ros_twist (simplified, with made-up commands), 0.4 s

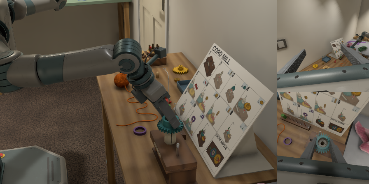R 624 -751 164, 49 12 -87, 25 -97 0, 46. L 499 158 469, 68 -73 -7, -72 -68 12, 128. Base. Camera 345 -1625 727, 19 87 -46, 98 -22 -2

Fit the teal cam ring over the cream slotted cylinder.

right_twist: {linear: {x: 0.000, y: 0.000, z: -0.003}, angular: {x: 0.00, y: 0.00, z: 0.00}}
right_gripper: {position: 0.038}
left_twist: {linear: {x: 0.000, y: 0.000, z: 0.000}, angular: {x: 0.00, y: 0.00, z: 0.00}}
left_gripper: {position: 0.128}
cmd_vel: {linear: {x: 0.000, y: 0.000}, angular: {z: 0.000}}
